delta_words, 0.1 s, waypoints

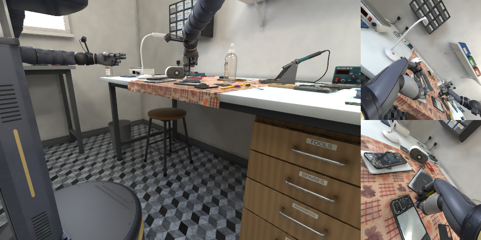R 34 39 972, 0 98 18, 6 -18 98, 2, tips 14 38 124, 25 54 126, 6 55 124, -10 43 56, -22 41 51. L -338 -49 1104, 95 0 -33, -33 0 -95, 35, tips 15 -22 124, 24 -72 125, 6 -72 125, -10 -40 66, -22 -39 59. Base. Camera 856, 0 29 96, 100 0 0

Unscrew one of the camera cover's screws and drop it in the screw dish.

R right 1 down 10 near 3 tipnear 1 ccw 10 tipleft 1 close 2t503514495i496490496m500494498r500500500l500500500 L right 1 down 1 away 1 tipaway 0 close 1t500499500i500500500m500500500r500500500l500500499 B500500501
